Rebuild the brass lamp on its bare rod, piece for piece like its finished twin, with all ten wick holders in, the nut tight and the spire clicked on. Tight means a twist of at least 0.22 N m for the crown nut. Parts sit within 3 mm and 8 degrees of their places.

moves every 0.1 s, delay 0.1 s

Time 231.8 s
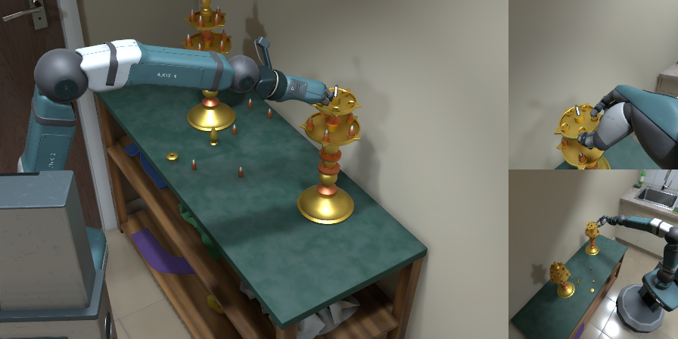C540 R534720574529568567593497463023t515520625i515574625m506544574e413670516

R455519511490489501500
R460529516490488501500
R466536519490488501500
R471541521490488502500
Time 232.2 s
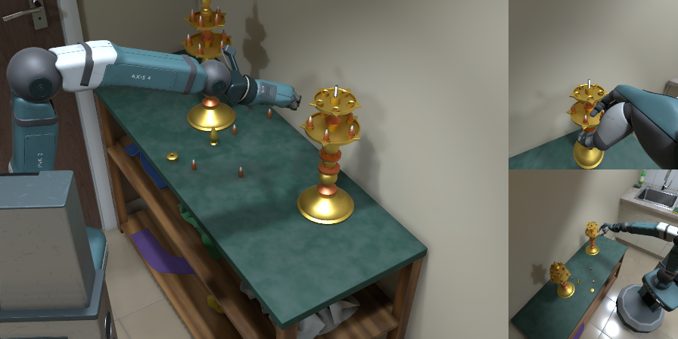C540 R518727578520576562597493477023t515520625i515573625m506544574e402667513

R476543522491488502500
R479545523492489502500
R481545523493489501500
R482546523493489501500
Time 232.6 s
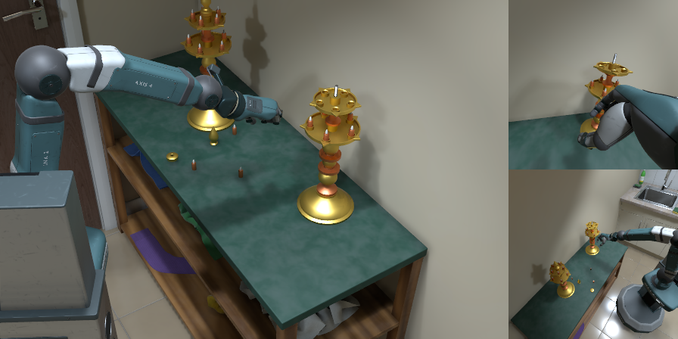C540 R506748587507585552600494496023t515520625i515573625m506544574e405668516

R483547523492489501500
R484547523493489502500
R485547522493490501500
R485547522493490501500
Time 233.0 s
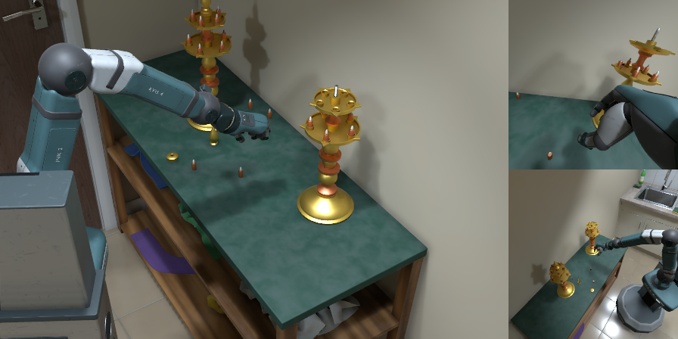C540 R499768596498590543599496513023t515520625i515573625m506544574e413671523

R485547522493490501500
R486546522494490501500
R487544521495490500500
R490539518496492500500
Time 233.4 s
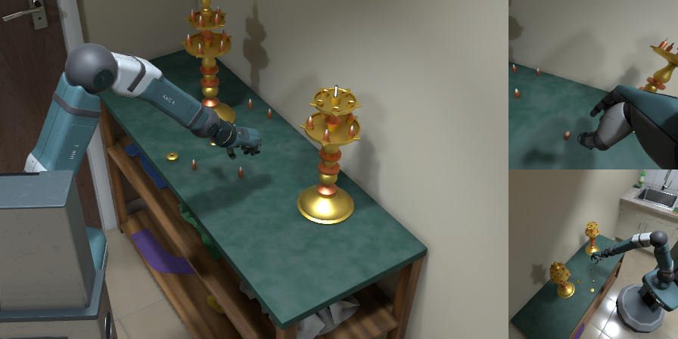C540 R494786603492594534597498526023t515520625i515573625m506544574e422677534

R494530513497495500500
R497518508
R498508503500499500500
hold
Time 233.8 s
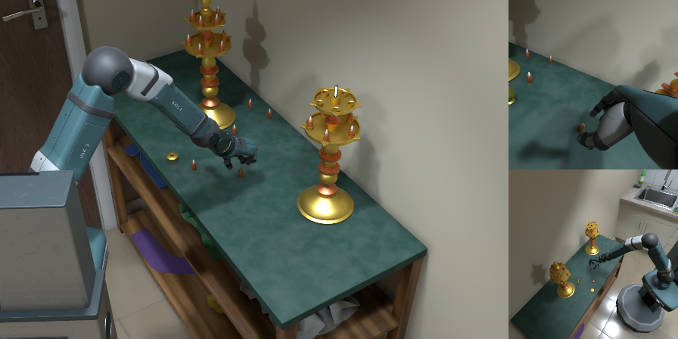C540 R491799609489595529594500534023t515520625i515573625m506544574e428683541

hold
hold
R502505503t500503500i500498500
R503510506t500508499i501492499m500500499
R504516507t500503500i500497500m499500500
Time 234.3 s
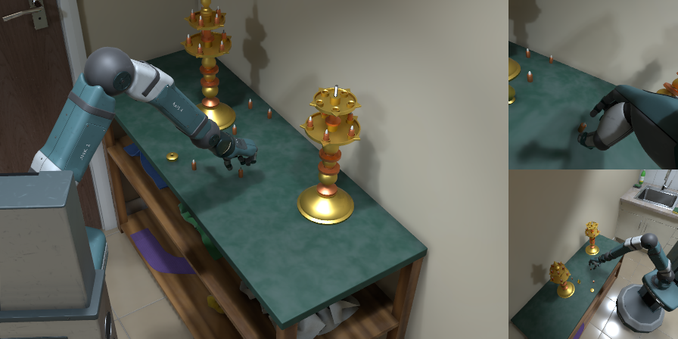C540 R491800609489595529594500534023t515521625i515573625m506544574e429684542

R503518505t500509498i501491498m500500498
R501515503t500502500i500498500m500500501
R500510502t500499500i500501500
R500505500t500496501i499504501
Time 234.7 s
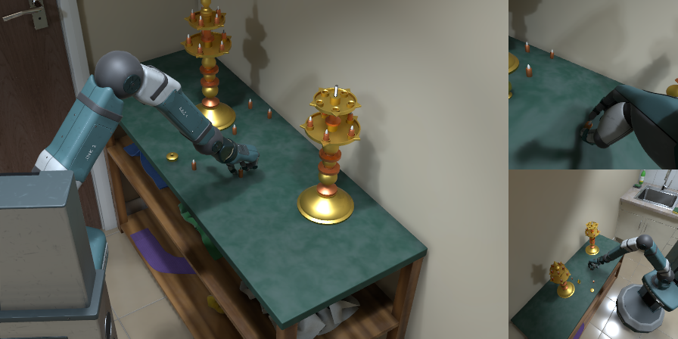C540 R492807612489595529594500535011t515528624i516566624m506544573e432688546

hold
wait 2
Rt500506500i500496500
hold
Ri500496500
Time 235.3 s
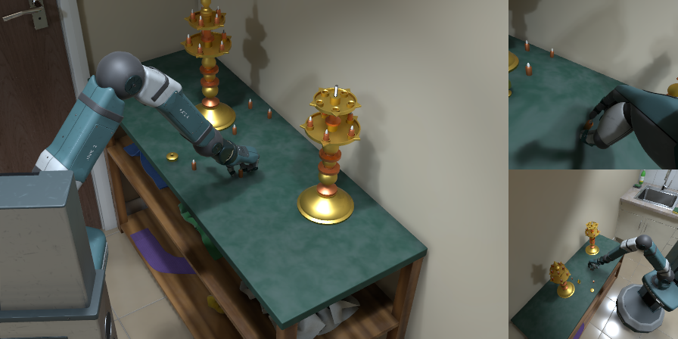C540 R492808611489595529594500535015t515526624i515569625m506544574e433689547

Rt500504500i500496500
Rt500504500i500496500
Rt500504500i500496500
Rt500504500i501495500
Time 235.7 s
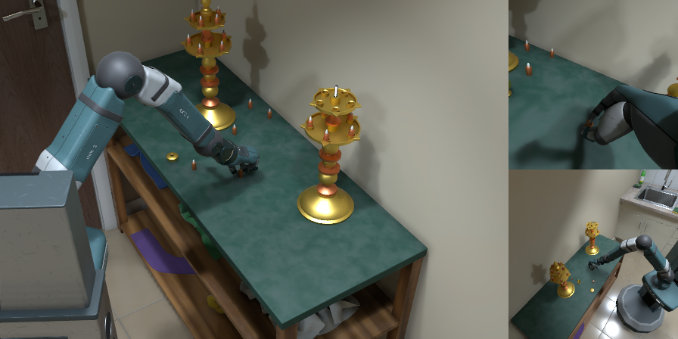C540 R492808611489595529594500535006t515532624i515563625m506544574e433689547

Rt500504500i501495500
Rt500504500i501495500
Rt500503499i500497499
Rt501509497i501491497m500500497
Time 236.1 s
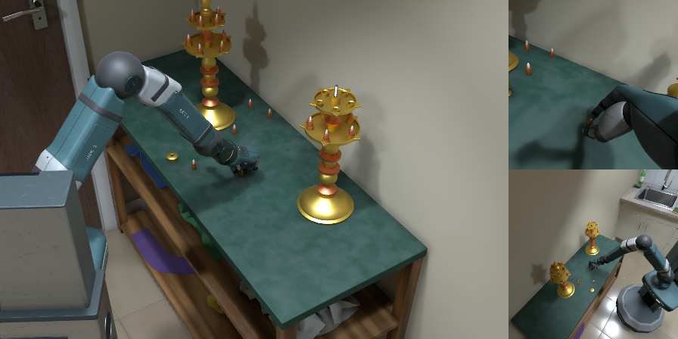C540 R492808611489595529594500535002t516535625i516560626m506544574e433689547

Rt501515494i502486494
Rt501515494m500500497
Rt501516494i502485494m500500497
R500497500m500500497
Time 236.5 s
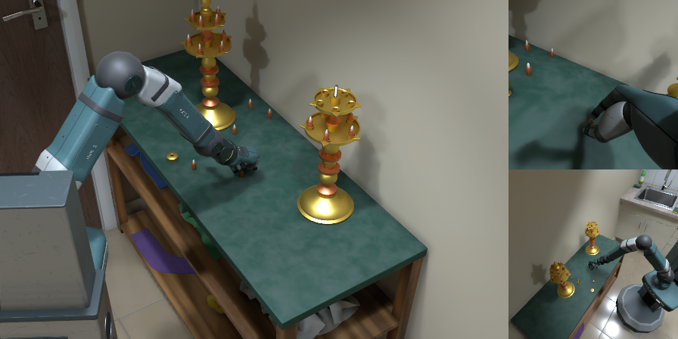C540 R492808611489595529594500535000t515536624i516559625m506544572e433689547

R500490500m500500497
R502480500t502515495m500500497
R505470500
R509461499500501500500m500500497
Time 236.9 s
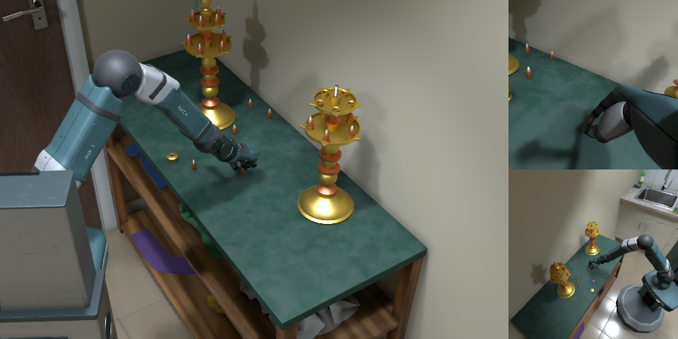C540 R493804611489595529594500535000t515537624i516559625m507544568e431687545

R515454498500502500500
R519450497500503500500m500500497
R521450498500503500500
R523450498499503500500
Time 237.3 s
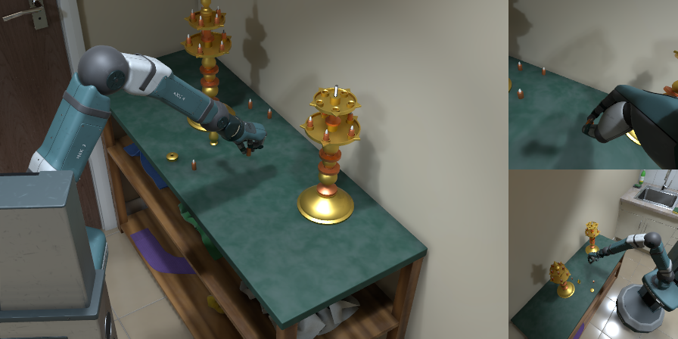C540 R498786611490595530595500532000t515537624i516559625m507544565e426681538

R524450497499503500500m500501498
R524450497500503500500
R524451496500503500500
R525451496500503500500
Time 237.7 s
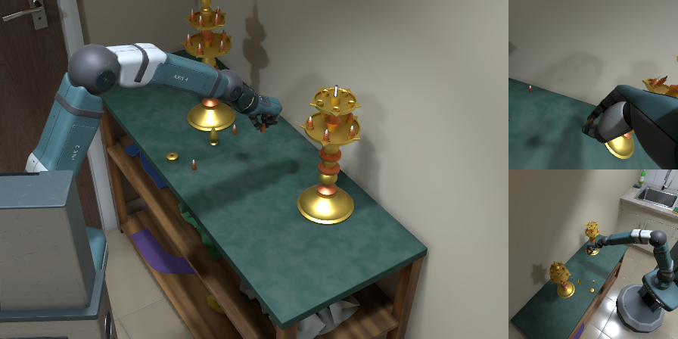C540 R507767610491595530596500528000t515537624i516559625m507545563e423677533

R525452495500504500500
R526453494500504500500
R527453494500504500500
R529454492500504500500
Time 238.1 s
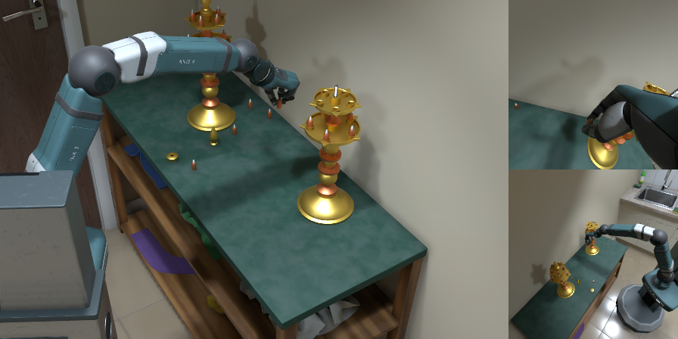C540 R519744608493595530597500523000t515537624i516559625m507545563e425677532

R531456489500504499500
R534460486500505499500
R538465483500506500500
R541472480500506500500
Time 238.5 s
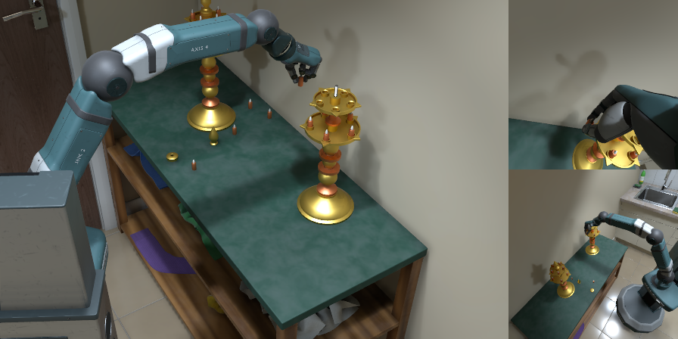C540 R531725603495595530599500517000t515537624i516559625m507545563e431681532

R542480477500506499500
R539489476500506499500
R532498479500506500500
R523506485500504500500
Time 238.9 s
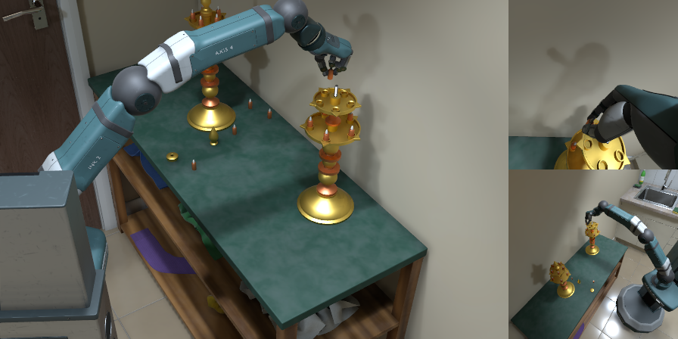C540 R546717595497595530600500509000t515537624i516559625m507545563e445692534

R514511491500502499500
R507510495500501499500
R503506497
hold
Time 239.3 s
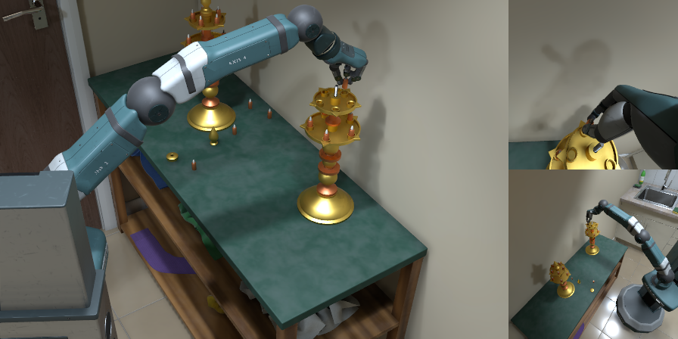C540 R555720590498595531600500504000t515537624i516559625m507545563e450696534

hold
hold
R500500500
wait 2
R499503500
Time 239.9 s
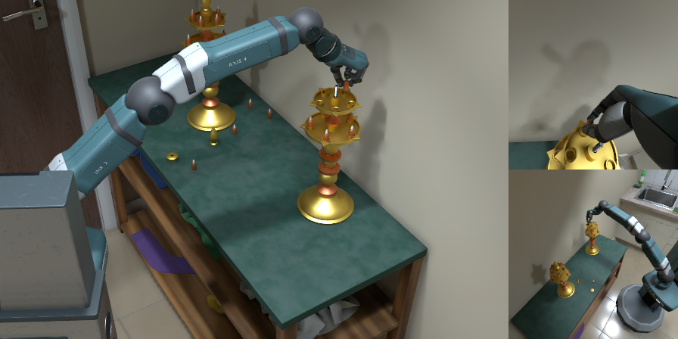C540 R556721590499595531600500504000t515537624i516559625m507545563e449696534

R498507501
R498507501
R499505500
R500503500
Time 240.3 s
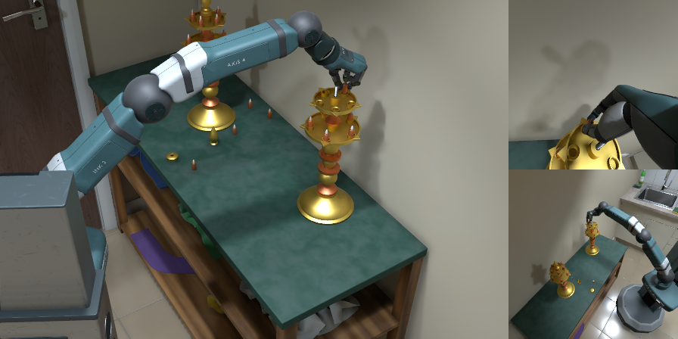C540 R555723590499595531600500504000t515537624i516559625m507545563e448695533

R500503500
R500502500
hold
hold
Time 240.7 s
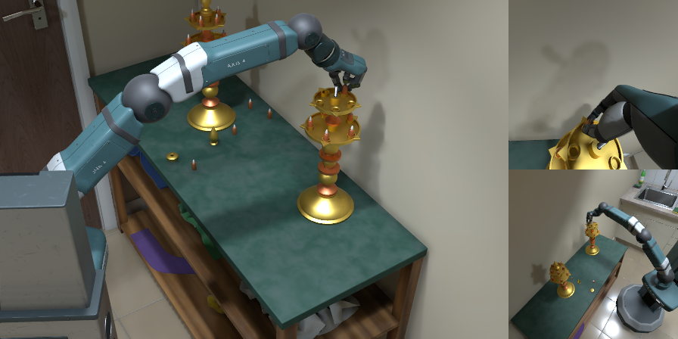C540 R555724590499595531600500504000t515537624i516559625m507545563e448694533

R500502500
R500504500
hold
hold
Rt502512496i502489496
